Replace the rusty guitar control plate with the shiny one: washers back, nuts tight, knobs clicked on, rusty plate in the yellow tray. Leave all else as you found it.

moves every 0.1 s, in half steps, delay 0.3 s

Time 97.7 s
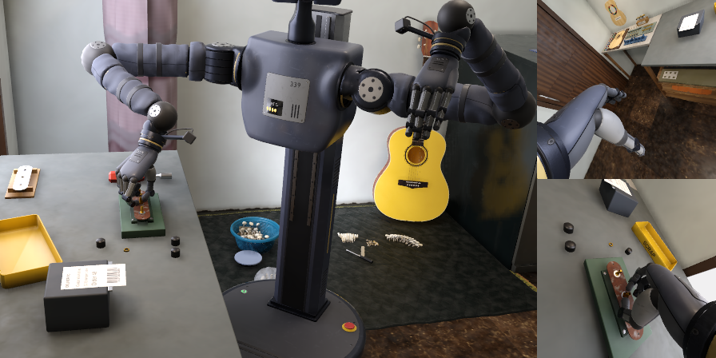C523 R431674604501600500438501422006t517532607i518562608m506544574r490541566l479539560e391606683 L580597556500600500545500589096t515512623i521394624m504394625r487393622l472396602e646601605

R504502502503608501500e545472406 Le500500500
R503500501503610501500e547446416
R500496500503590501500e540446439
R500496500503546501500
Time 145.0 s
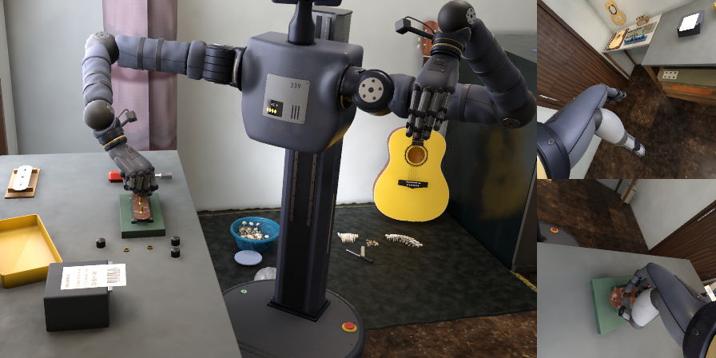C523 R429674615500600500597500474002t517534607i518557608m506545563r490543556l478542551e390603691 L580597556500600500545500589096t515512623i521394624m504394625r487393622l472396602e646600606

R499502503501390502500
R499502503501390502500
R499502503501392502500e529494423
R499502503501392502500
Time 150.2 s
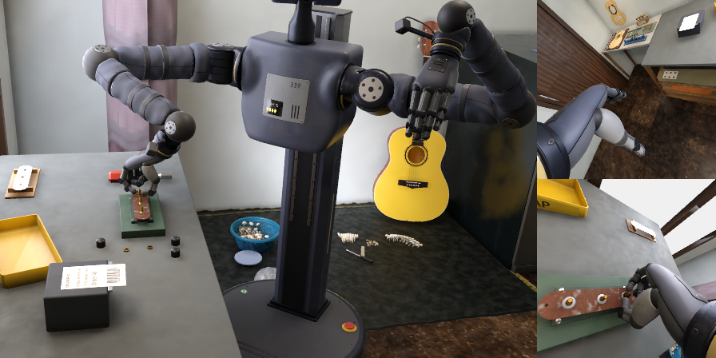C523 R429674616500600500405500531003t517534607i518559608m506544574r490540566l479539559e398602659 L580597555500600500545500589096t515512623i521394624m504394625r487393622l472396602e646600605

R498502501502472499500t500499499i500499499
R500500500500456500500t501503498i501498498m500500499r500501498l500500499e492486521
R502500499500438500500m500500497r500500497l501500497
R500500500500416500500
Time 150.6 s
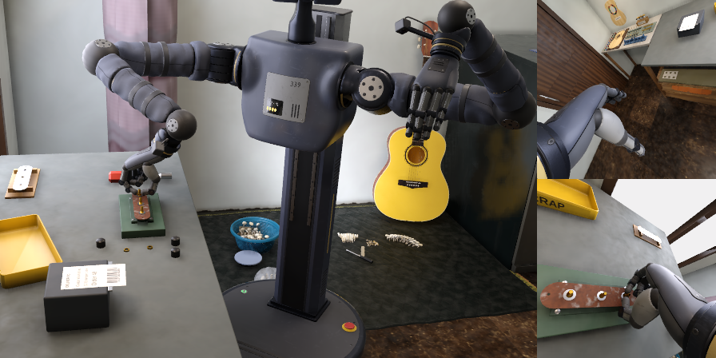C523 R428674616500600500401500516002t517533607i519556608m506544574r490540566l479539559e398599661 L580597556500600500545500589096t515512623i521394624m504394625r487393622l472396602e646601605

R499500498499400498500t500504498i500495498m500500497r500500497
R499500498500394500500t500505498i500494498m500500497r500500497l501500497
R499500498500394500500i501493497m500500497
R500502500500398500500t501506497m500500497r500500497e490504620
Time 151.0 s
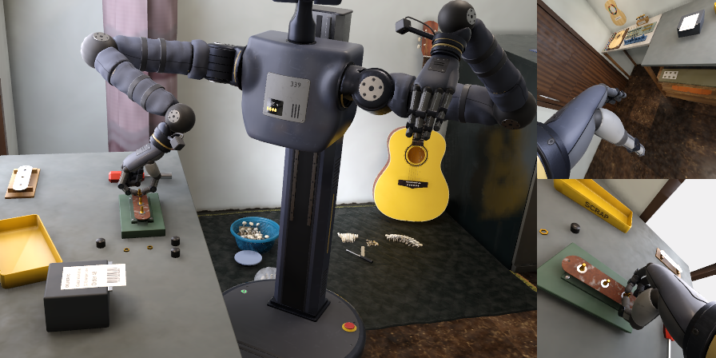C523 R429674616501600500410501456002t517534606i519557607m506544571r490540563l479539557e393597675 L580597555500600500545500589096t515512623i521394624m504394625r487393622l472396602e646601605

R500502500500402500500m500500497r500500497l500501498
R501502502500414500500
R501502502499426498500m500500497r500501498l500501498
R501502502501434497500
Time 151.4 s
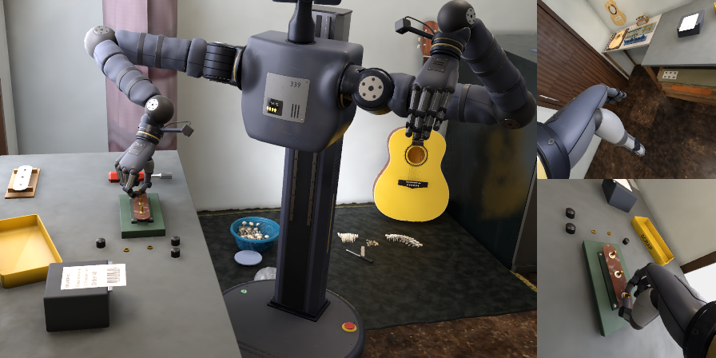C523 R429674615500600501459501409002t517534606i519557608m506544568r491540560l479539554e390598694 L580597556500600500545500589096t515512623i521394624m504394625r487393622l472396602e646601605

R501502502502438499500e503484508
R501502502500440500500m500501498r499501499l500501499
R500502500500444500500e498504497
R500502500500444500500e496524493
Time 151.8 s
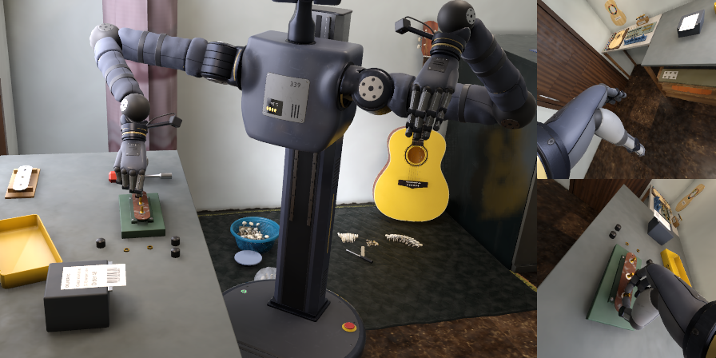C523 R429674615500600501515501401002t517534606i519557608m506544565r491541558l479540552e391598706 L580597555500600500545500589096t515512623i521394624m504394625r487393622l472396602e646601605

R498502501502438499500r500501499l500501499
R499502503502430499500
R501502502500426500500
R501502502500414500500
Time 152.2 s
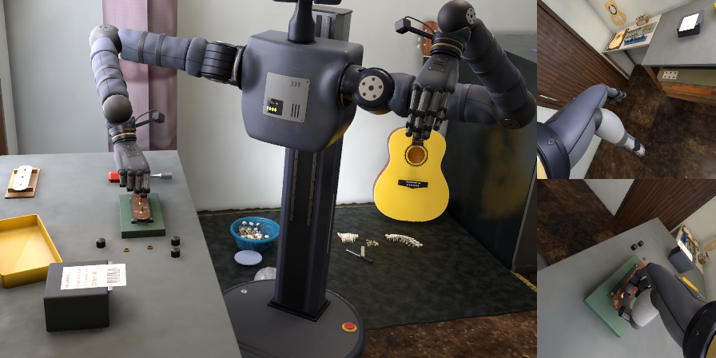C523 R429674615500600501561501421002t517534606i519557608m506545563r490542557l479541551e391599704 L580597556500600500545500589096t515512623i521394624m504394625r487393622l472396602e646601605

R501502502500400500500
R501502502500392500500
R501502502500390500500e512502403
R501502502502390499500
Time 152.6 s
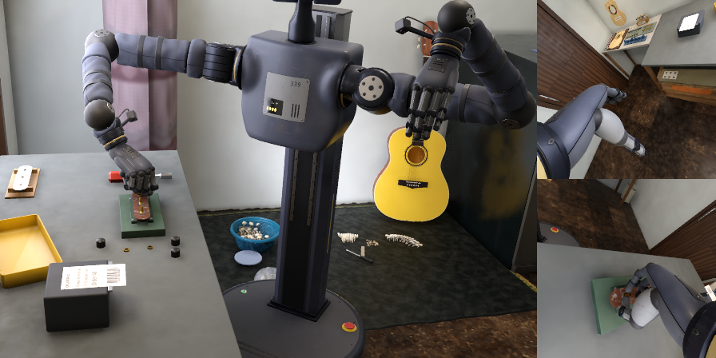C523 R429674615499600500597501474002t517534606i519557608m506545563r490542556l478542551e390601691 L580597556500600500545500589096t515512623i521394624m504394625r487393622l472396602e646601605

R499502503501390502500e524494407
R499502503501392502500
R499502503501392502500e529492425
R499502503501390502500
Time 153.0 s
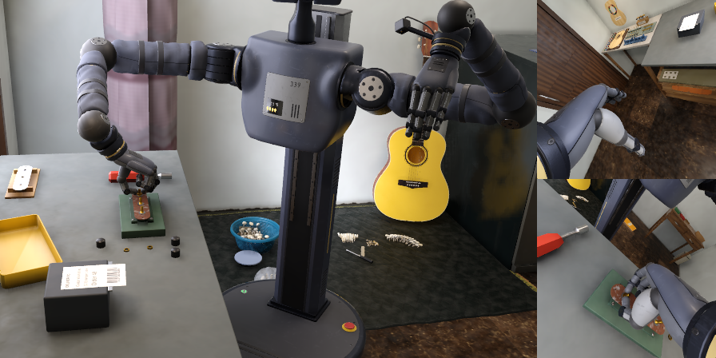C523 R430674615500600499584500554002t517534606i519557608m506545563r490542556l478542551e394601671 L580597555500600500545500589096t515512623i521394624m504394625r487393622l472396602e646600605

R499502503499390503500e526486448
R499502503499392503500
R497502502501392502500e519482469
R498502501501424502500
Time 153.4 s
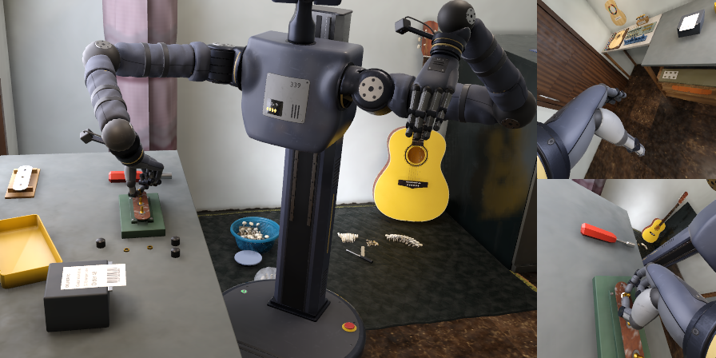C523 R430674616501600499517500599002t518534606i519557607m506545563r490542556l478542551e399599657 L580597555500600500545500589096t515512623i521394624m504394625r487393622l472396602e646600605

R498502501499468503500
hold
hold
R500502500500506500500i501495498r500501499
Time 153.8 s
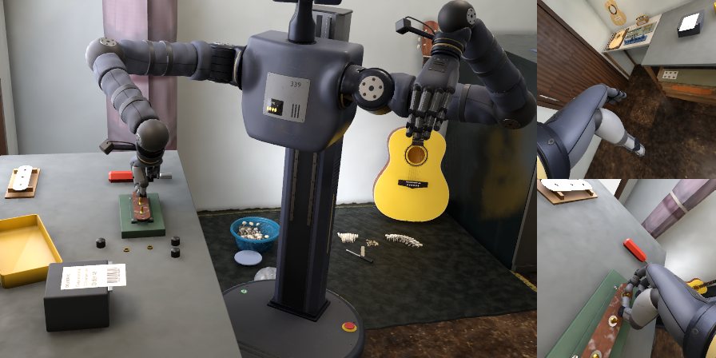C523 R429674616500600500464500593002t518534606i519557607m506545563r490542556l478542551e402597653 L580597556500600500545500589096t515512623i521394624m504394625r487393622l472396602e646601605

R500502500500518500500t500503499i500498499
R500502500498554501500t500499500i500501500r500499500
R499502498499592503500t500498500i500502500r500499501e488510519
R499500498501608502500t500496501i500503500
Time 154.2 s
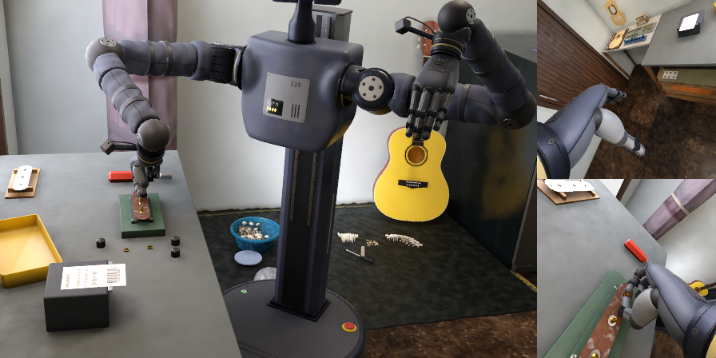C523 R429674616501600500468500595002t518534606i519557608m506545563r490543556l478542551e402597653 L580597556500600500545500589096t515512623i521394624m504394625r487393622l472396602e646601605

R499500498500610500500t500497500e477512543
R499500498498608501500t500499500i499503500m500500502r500500501l500499501
R499498498498608501500t500501500i499503500m500499505r500498503l500499503e472508567
R499498498499610498500m500498507r500499506l500499503
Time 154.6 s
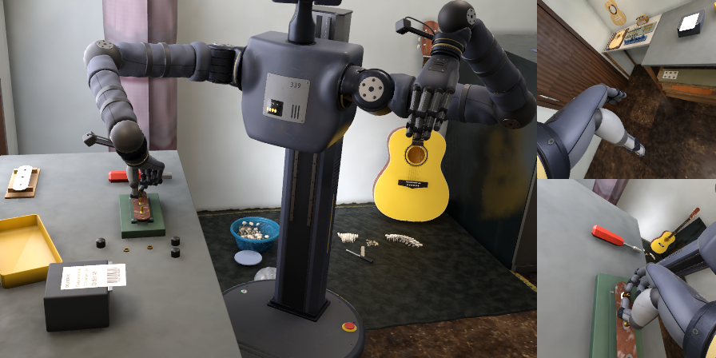C523 R430674616500600500532500595006t518531607i519559608m506545563r490542556l478542551e399599657 L580597555500600500545500589096t515512623i521394624m504394625r487393622l472396602e646600605

R497500499499608498500t500501500m500499507r500499504l501498506e475500589
R497500499500608500500m500500506r500500503l500499504
R499498498500608500500r500500502l500500503
R497498499498608501500r500500502l500500502e491498598
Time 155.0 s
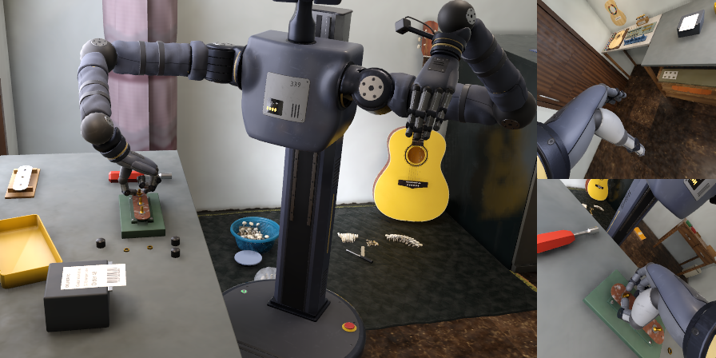C523 R430674615500600500591500540007t518531607i518562608m506543569r490540561l478541553e393602672 L580597555500600500545500589096t515512623i521394624m504394625r487393622l472396602e646601605

R497500499498606501500m500500501r500500502
R500500500498592501500m500500501r500500502
R500500500498576501500r500500502l501500501e504492554
R500498500498570501500
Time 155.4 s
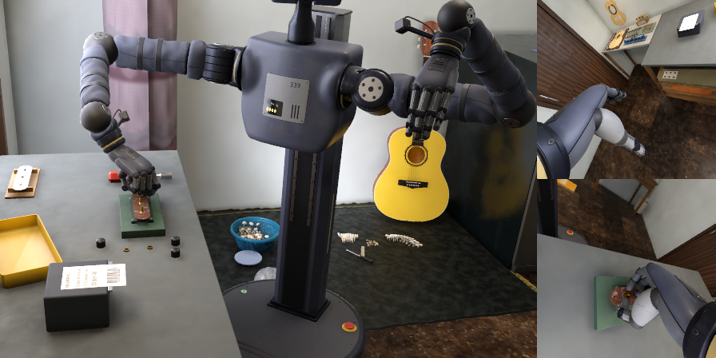C523 R429674615500600501587501451007t518532607i518562608m506544573r490540564l478539558e390601697 L580597556500600500545500589096t515512623i521394624m504394625r487393622l472396602e646600605

R500498500499566498500l500500501e503506536
R501500502499564498500e502518529
R498502501500564500500e502526518
R497500499500566500500
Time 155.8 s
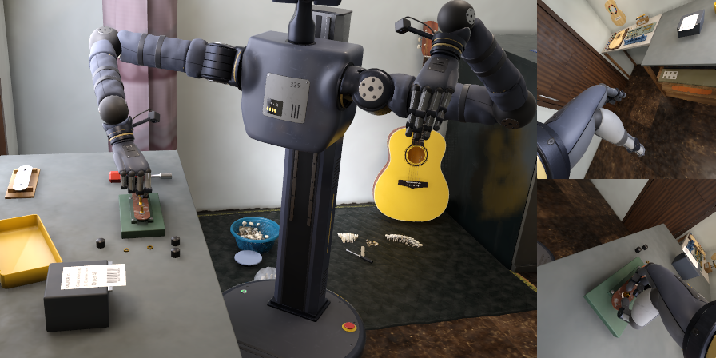C523 R429674615499600501554501416007t518532607i518562608m507543574r490540565l479539559e391600705 L580597556500600500545500589096t515512623i521394624m504394625r487393622l472396602e646600605

R497500499500572500500e497520492
R498498501500576500500
R500500500500582500500
R499500498498590501500
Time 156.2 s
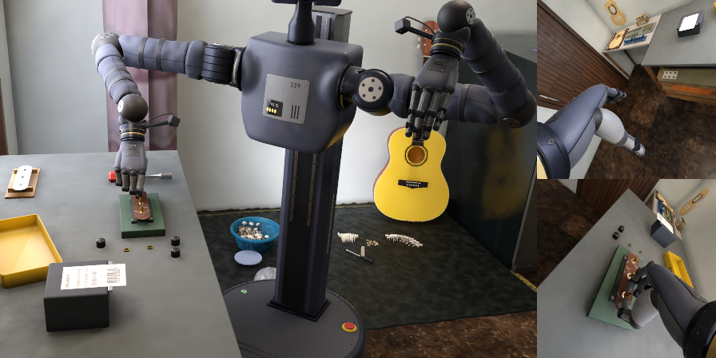C523 R429674615500600501507501400007t518532607i518562608m507543574r490540566l478539559e391605709 L580597556500600500545500589096t515512623i521394624m504394625r487393622l472396602e646600605

R499500498501598502500
R500500500501606502500
R501500502501608502500e513508374
R501500502503608501500
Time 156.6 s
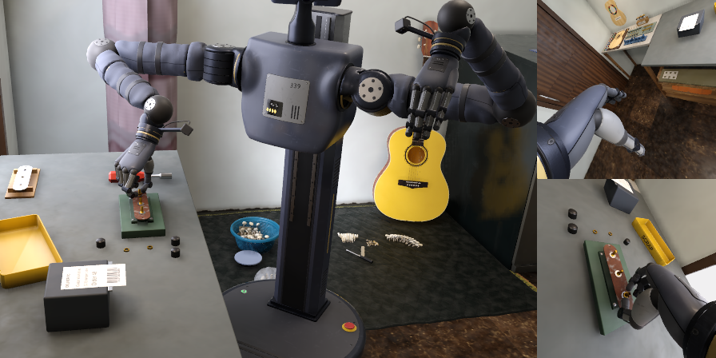C523 R428674616501600500445500417007t518532607i518562608m507543574r490540566l478539559e390607699 L580597556500600500545500589096t515512623i521394624m504394625r487393622l472396602e646600606

R501502502503608501500e527494393
R502504503503608501500e533462402 Le500502500
R500498500503588501500e527452431
R500496500503546501500
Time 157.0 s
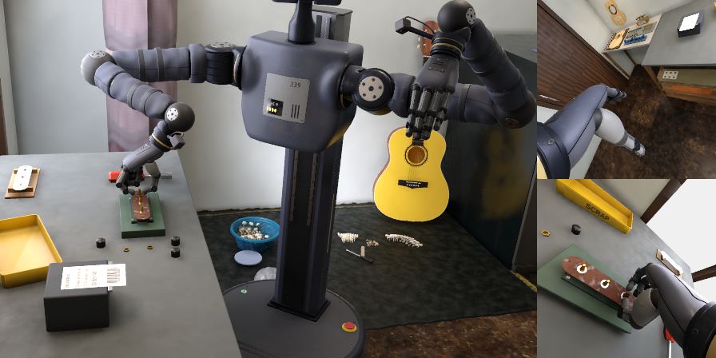C523 R429674616501600499400501494007t518532607i518562608m507543574r490540566l478539559e394609669 L580597556500600500545500589096t515512623i521394624m504394625r487393622l472396602e646601605

R501498502
hold
hold
R500500500500496500500t500505500i501495500e500486500
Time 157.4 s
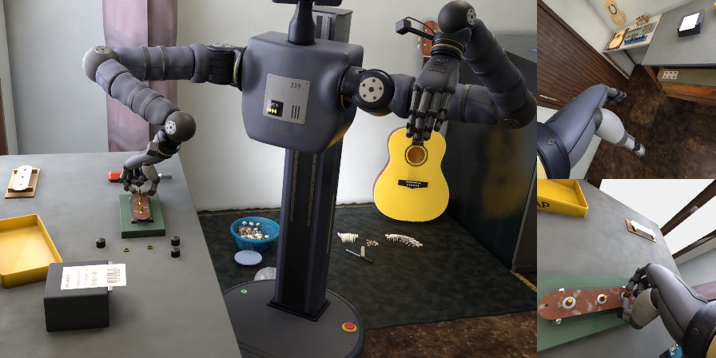C523 R429674616500600500406500534007t518532607i518562608m507543574r490540566l478539559e398604660 L580597555500600500545500589096t515512623i521394624m504394625r487393622l472396602e646600605

R500500500500492500500e502480499
R500500500500490500500i501495500e502482499
R498500501500486500500t500498500i500495500e501482502
R497500499500480500500t500498499i500499499
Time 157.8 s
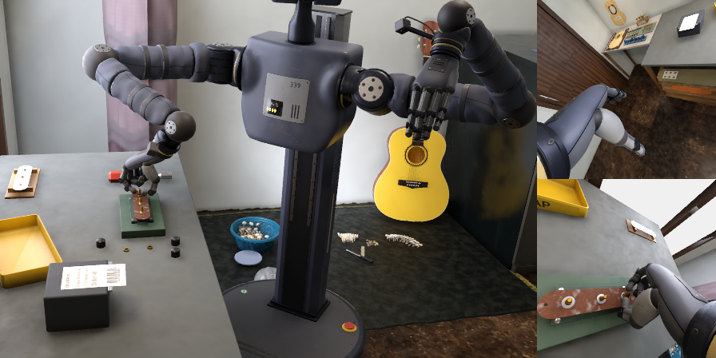C523 R429674616500600500405500531002t518534607i518559608m507543574r490540566l478539559e398601659 L580597555500600500545500589096t515512623i521394624m504394625r487393622l472396602e646600605

R498502501502474499500t500501498i500498498m500500499r500500499l501500499
R500500500500456500500t500503498i500498498m500500497r500500497l501500497
R499500498500438500500
R499500498499418498500t501504498i501496498m500500497r500500497
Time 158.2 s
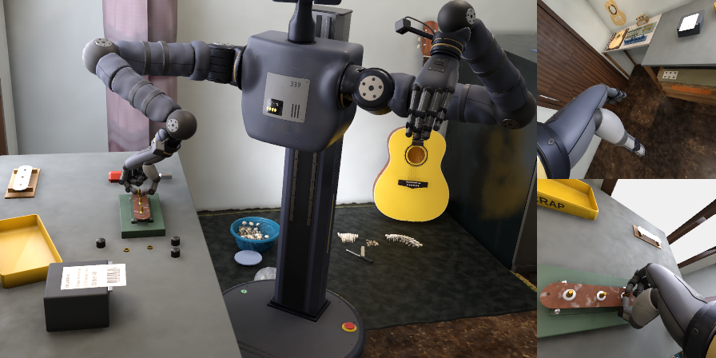C523 R429674616500600500401500516002t518533606i519557607m507543574r490540565l479539559e398599661 L580597556500600500545500589096t515512623i521394624m504394625r487393622l472396602e646601605

R499500498499402498500t501505498i501495498m500500497r500500497l500500498
R499500498500394500500i501494498m500500497l500500498
R499500498500394500500t501506497m500500497r500500497l500501498e482504622
R500502500500398500500m500500497r500500497l501501498
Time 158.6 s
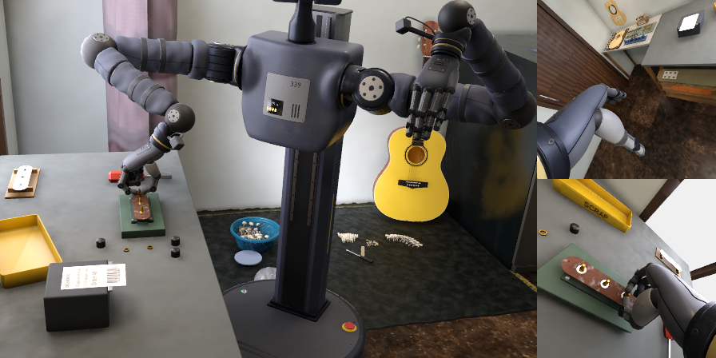C523 R428674616501600500410501457002t518534606i519557607m507544570r491540562l479539556e393598675 L580597556500600500545500589096t515512623i521394624m504394625r487393622l472396602e646601605

R502502499500402500500m500500497l500501498e498508603
R501502502500412500500m500500497r499501498l500501498
R501502502499424498500e504496552
R501502502500432500500m500501498r499501499l500501498
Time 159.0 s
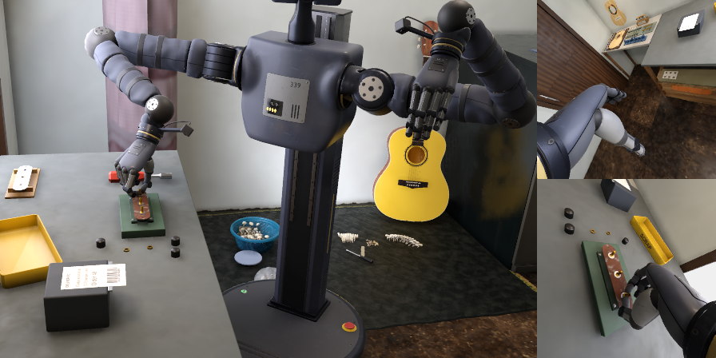C523 R428674615500600501458501409002t518534606i519557607m507544567r491540559l479540554e390599695 L580597556500600500545500589096t515512623i521394624m504394625r487393622l472396602e646600605

R501502502500436500500
R501502502502440499500r500501499e501500502
R500502500502442499500e499512494
R500502500502442499500e496520490
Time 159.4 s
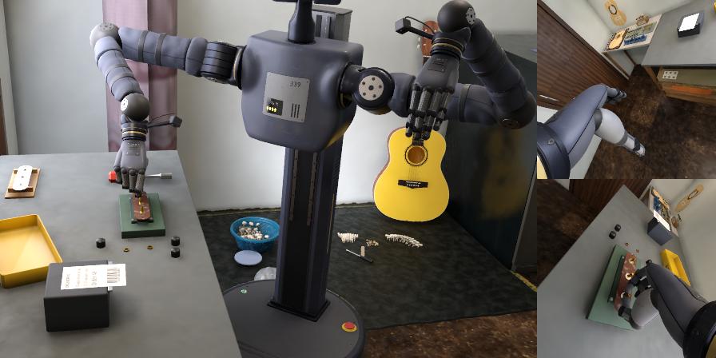C523 R429674615499600500515500401002t517534606i518557608m507544564r490541557l478541552e391598706 L580597555500600500545500589096t515512623i521394624m504394625r487393622l472396602e646601605

R501502502500438500500m500500499r500502499
R501502502500432500500
R501502502502426499500
R501502502502412499500
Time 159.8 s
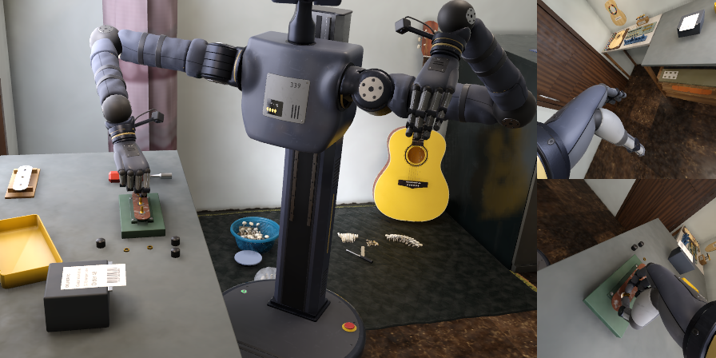C523 R429674615499600500556500417002t518534606i518557608m507545563r490542556l478542551e391599705 L580597556500600500545500589096t515512623i521394624m504394625r487393622l472396602e646600605

R501502502502400499500
R501502502502394499500e505500407
R501502502500392500500
R501502502500392500500e518500404
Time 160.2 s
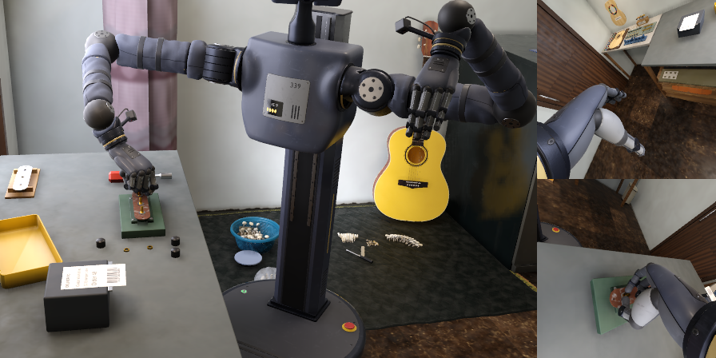C523 R429674615500600500597500475002t518534606i518557608m507545562r490543556l478542551e390602691 L580597556500600500545500589096t515512623i521394624m504394625r487393622l472396602e646600606

R501502502500392500500
R499502503501392502500e526496417
R499502503501394502500e528488428
R499502503501394502500
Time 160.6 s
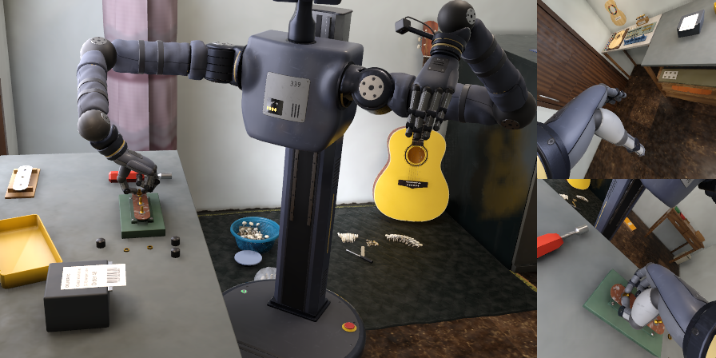C523 R430674615500600499589500545002t518534606i518557608m507545562r490543556l478542551e392602676 L580597556500600500545500589096t515512623i521394624m504394625r487393622l472396602e646601605

R499502503501394502500e526486448
R498502501501394502500
R498502501501400502500
R498498501500438500500e509486487
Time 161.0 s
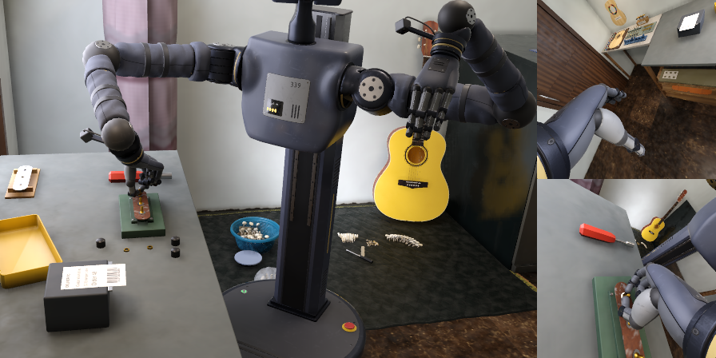C523 R429674616500600500519500598002t518534606i518557608m507545562r490543556l478542551e399599657 L580597556500600500545500589096t515512623i521394624m504394625r487393622l472396602e646600605

R498492501500478500500
R500488500
R500484500
R500480500
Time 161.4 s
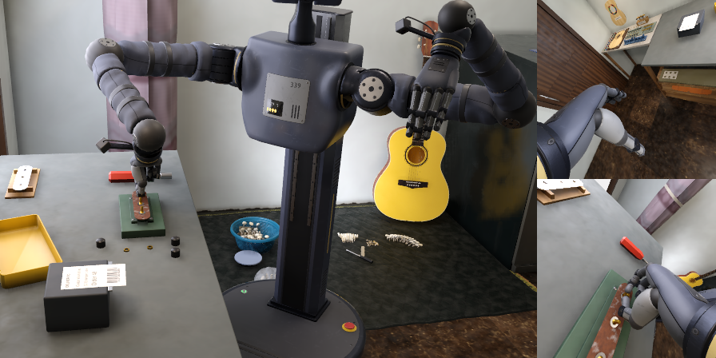C523 R429673616500600500471500596002t518534606i518557608m507545562r490543556l478542551e402597654 L580597555500600500545500589096t515512623i521394624m504394625r487393622l472396602e646600605

R500480500
R500488500
R500496500
hold
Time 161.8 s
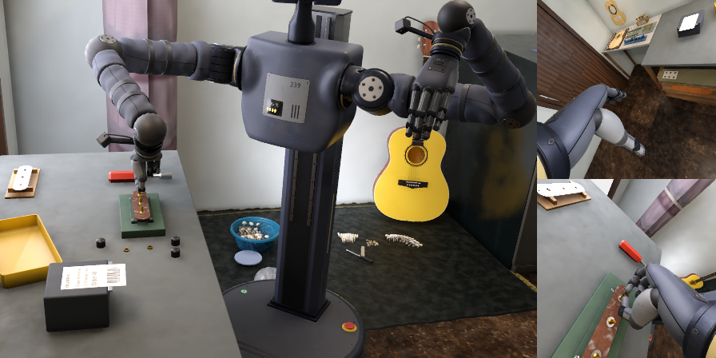C523 R429669616500600500471500596002t518534606i518557608m507545562r490543556l478542551e401595654 L580597556500600500545500589096t515512623i521394624m504394625r487393622l472396602e646600605

hold
R491500496500516500500
R479502492500536500500
R466504488500558500500
R457504484500576500500e488510519
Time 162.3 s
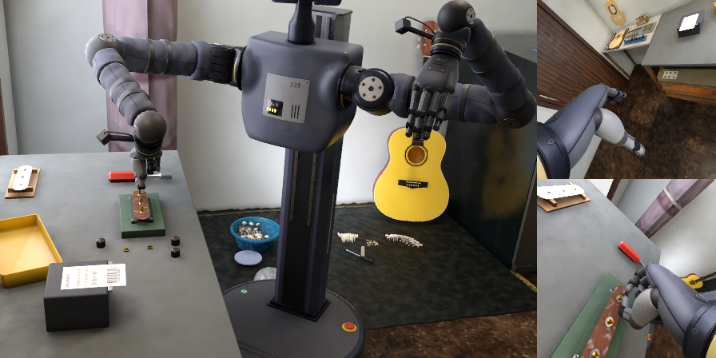C523 R429669616500600500476500597002t518534606i518557608m507545562r490543556l478542551e401595655 L580597556500600500545500589096t515512623i521394624m504394625r487393622l472396602e646600605

R454504484500584500500e488508522
R454502484498586501500e485512526
R458502486498586501500e484512531
R460504485500588500500e485512536
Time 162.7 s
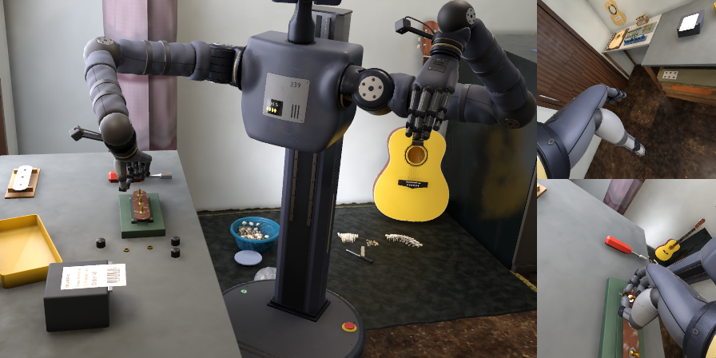C523 R421669613500600500521500598002t518534606i518557608m507545562r490543556l478542551e400597657 L580597555500600500545500589096t515512623i521394624m504394625r487393622l472396602e646600605

R460504485500588500500e484512538
R460502485498586501500t500506497i502493496e483510544
R461502487498586501500e483506551
R462504488500586500500e484506557
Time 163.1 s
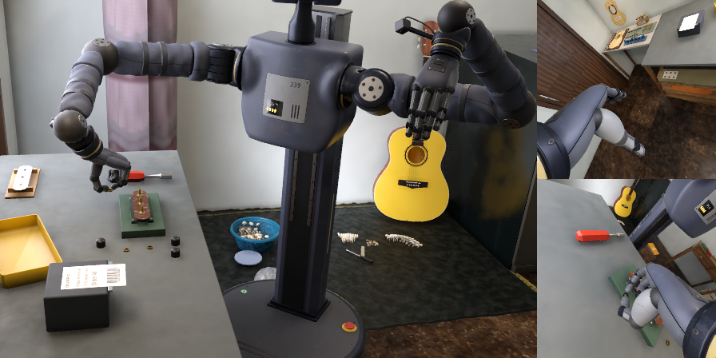C523 R412670609500600501578500563002t518534606i518557608m507545562r490543556l478542551e396600664 L580597556500600500545500589096t515512623i521394624m504394625r487393622l472396602e646600605

R464504487499586498500e486502556
R463504486498588501500
R461502487498588501500
R460502485498586501500
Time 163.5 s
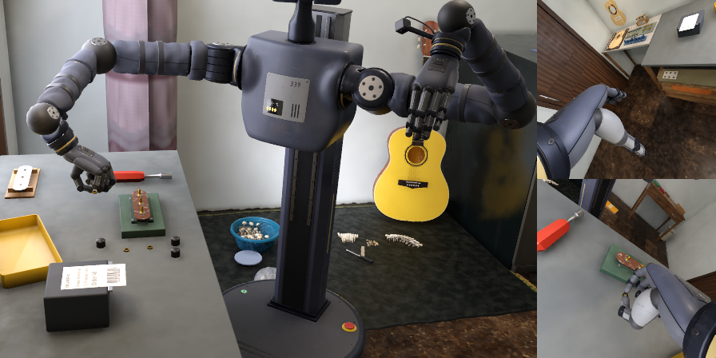C523 R403671606500600501600500501002t518534606i520556608m507545562r490543556l478542551e393602674 L580597556500600500545500589096t515512623i521394624m504394625r487393622l472396602e646601605

R460508485500586500500e496494554
R463516486500588500500e498488546
R466524488498588501500e499488540
R472532489498586501500e500490526
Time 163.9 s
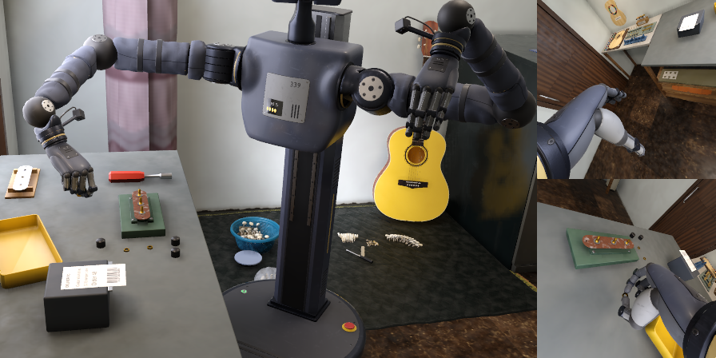C523 R394672603500600501578500438002t518534606i520556608m507545562r490543556l478542551e390602687 L580597556500600500545500589096t515512623i521394624m504394625r487393622l472396602e646600605

R481536493500574500500e501492516
R491536496501558502500e501490502
R499530498499534503500e500496493
R502522499498512501500e500504496
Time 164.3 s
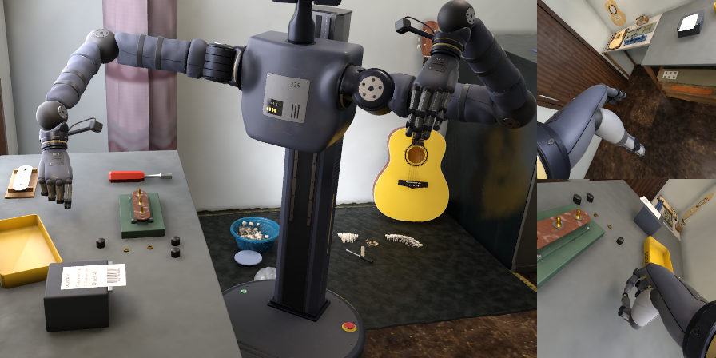C523 R387678600501600500524500403002t518534606i520556608m507545562r490543556l478542551e390600695 L580597556500600500545500589096t515512623i521394624m504394625r487393622l472396602e646600605

R500516500e499512498
R498510501e499510503
Re499506503
hold
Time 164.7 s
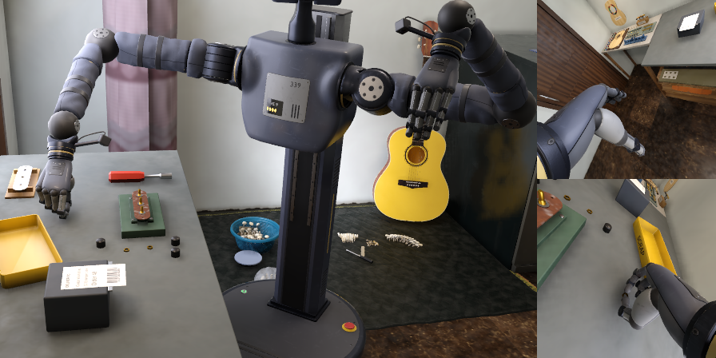C523 R386684600500600500502500400002t518534606i520556608m507545562r490543556l478542551e390600695 L580597556500600500545500589096t515512623i521394624m504394625r487393622l472396602e646600605

hold
hold
Rt501505498i500495497
Rt500502499i500498499
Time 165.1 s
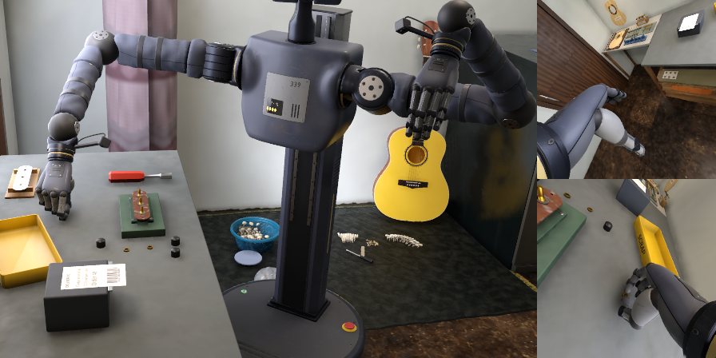C523 R386684600500600500503500400002t518534606i520556608m507545562r490543556l478542551e390601695 L580597556500600500545500589096t515512623i521394624m504394625r487393622l472396602e646601605

Rt500499500i500501500
Rt500498500i500502500
Rt500496501i500504500
Rt500492501i499510500m500499503r500498502l500499502
Rt499492501i498511500m500499507r500497504l500499503
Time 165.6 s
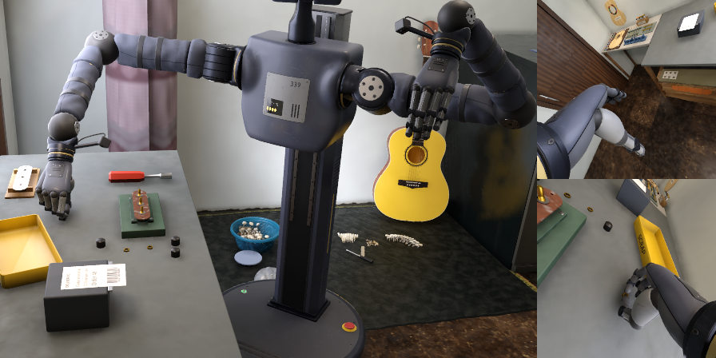C523 R386684600500600500503500400002t518534606i520557608m507545562r490543556l478542551e390601695 L580597556500600500545500589096t515512623i521394624m504394625r487393622l472396602e646601605

R502500499m500499509r500498507l501497504
Rt499498499r500500505l501499505
Ri499501500m500500505r500500503
Rr500500502l500500503
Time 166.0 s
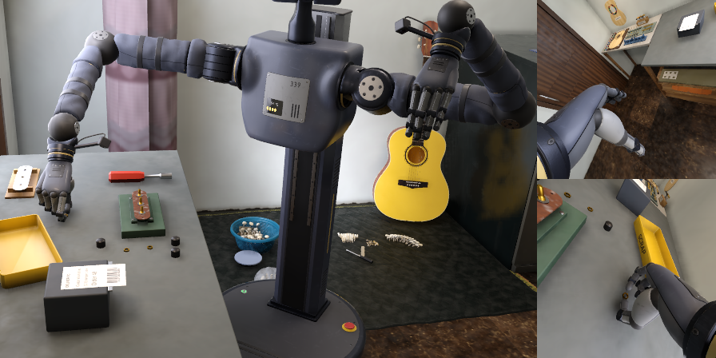C523 R386684600500600500503500400015t517526607i518567608m507543567r490541559l478541553e390601695 L580597556500600500545500589096t515512623i521394624m504394625r487393622l472396602e646601605

R500490500r500500502
R498480501r500500502l500500502
R498484501r500500502
hold
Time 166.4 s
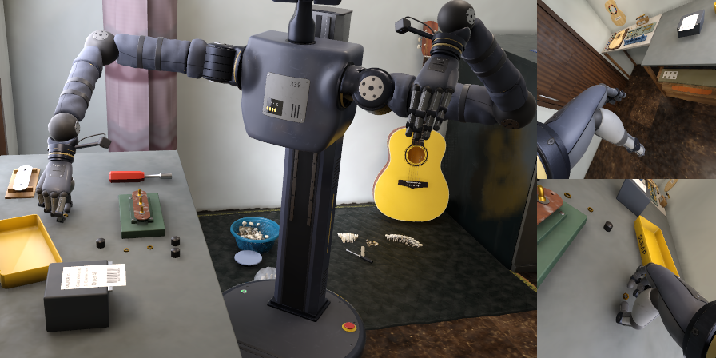C523 R386684600500600500503500400017t517525606i517569608m507543573r490541563l479539558e390601695 L580597556500600500545500589096t515512623i521394624m504394625r487393622l472396602e646601605

Rr500499501
hold
R502498499t500497500i500503500e499508503
R503482501500510500500t499492501i499508500e500504512
R506462501500522500500e501496521
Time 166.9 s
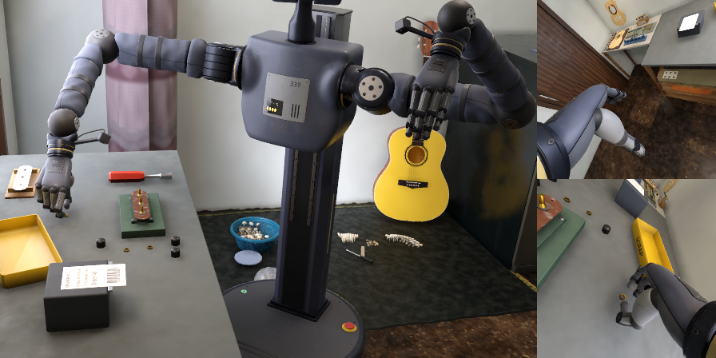C523 R386682600500600500503500400017t517525606i517569608m507543574r490540566l478539559e390600696 L580597556500600500545500589096t515512623i521394624m504394625r487393622l472396602e646601605

R518446503500534500500e502492525
R533440503502546499500t500498500e502488518
R544444503502552499500
R559464503500556500500
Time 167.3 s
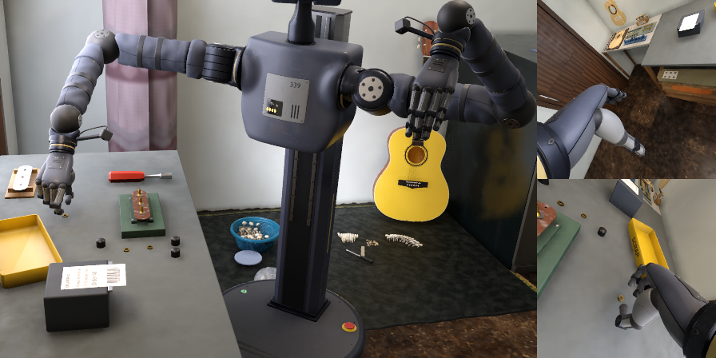C523 R387676600500600500491500400027t516518607i516576608m507543574r490540566l479539559e390600700 L580597556500600500545500589096t515512623i521394624m504394625r487393622l472396602e646600605

R571484505500560500500
R583492504500566500500
R598496505500574500500e507476399
R605502505500576500500e518476371
